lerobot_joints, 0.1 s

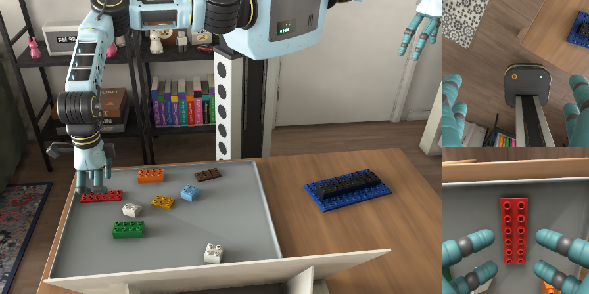R joints 78 119 -101 87 -82 69 -3, 186 -670 35, 0 1 -100, -86 52 0, 36, tips 19 -26 111, 19 26 111, -19 26 111, -19 -26 111. L joints 95 31 -67 95 -83 115 -24, 454 114 287, 0 0 -100, 0 -100 0, 112, tips 19 66 131, 19 -66 131, -19 -66 131, -19 66 131. Torso joints 618. Base. Camera 938 -831 655, -67 46 -58, 57 82 -1
{"right_j1.pos": 77.8, "right_j2.pos": 118.9, "right_j3.pos": -100.9, "right_j4.pos": 87.3, "right_j5.pos": -82.3, "right_j6.pos": 68.9, "right_j7.pos": -2.6, "right_grip.pos": 33, "right_thumb_x.pos": 18.5, "right_thumb_y.pos": -26.4, "right_thumb_z.pos": 110.9, "right_index_x.pos": 18.6, "right_index_y.pos": 26.2, "right_index_z.pos": 110.9, "right_middle_x.pos": -18.6, "right_middle_y.pos": 26.4, "right_middle_z.pos": 110.8, "right_ring_x.pos": -18.6, "right_ring_y.pos": -26.3, "right_ring_z.pos": 110.6, "left_j1.pos": 94.5, "left_j2.pos": 31.1, "left_j3.pos": -66.7, "left_j4.pos": 95.2, "left_j5.pos": -83.2, "left_j6.pos": 115.1, "left_j7.pos": -23.6, "left_grip.pos": 100, "left_thumb_x.pos": 18.6, "left_thumb_y.pos": 66.1, "left_thumb_z.pos": 131.0, "left_index_x.pos": 18.6, "left_index_y.pos": -66.1, "left_index_z.pos": 131.0, "left_middle_x.pos": -18.6, "left_middle_y.pos": -66.1, "left_middle_z.pos": 131.0, "left_ring_x.pos": -18.6, "left_ring_y.pos": 66.1, "left_ring_z.pos": 131.0, "t1.pos": 617.6, "forward.pos": 0.0, "left.pos": 0.0, "turn_left.pos": 0.0}

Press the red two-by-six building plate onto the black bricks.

{"right_j1.pos": 77.7, "right_j2.pos": 119.1, "right_j3.pos": -100.8, "right_j4.pos": 87.8, "right_j5.pos": -82.5, "right_j6.pos": 68.9, "right_j7.pos": -2.2, "right_grip.pos": 33, "right_thumb_x.pos": 18.5, "right_thumb_y.pos": -26.6, "right_thumb_z.pos": 110.9, "right_index_x.pos": 18.6, "right_index_y.pos": 26.3, "right_index_z.pos": 111.3, "right_middle_x.pos": -18.6, "right_middle_y.pos": 26.3, "right_middle_z.pos": 111.1, "right_ring_x.pos": -18.6, "right_ring_y.pos": -25.9, "right_ring_z.pos": 110.8, "left_j1.pos": 94.5, "left_j2.pos": 31.1, "left_j3.pos": -66.7, "left_j4.pos": 95.2, "left_j5.pos": -83.2, "left_j6.pos": 115.1, "left_j7.pos": -23.6, "left_grip.pos": 100, "left_thumb_x.pos": 18.6, "left_thumb_y.pos": 66.1, "left_thumb_z.pos": 131.0, "left_index_x.pos": 18.6, "left_index_y.pos": -66.1, "left_index_z.pos": 131.0, "left_middle_x.pos": -18.6, "left_middle_y.pos": -66.1, "left_middle_z.pos": 131.0, "left_ring_x.pos": -18.6, "left_ring_y.pos": 66.2, "left_ring_z.pos": 131.0, "t1.pos": 617.6, "forward.pos": -0.1, "left.pos": 0.2, "turn_left.pos": 0.0}
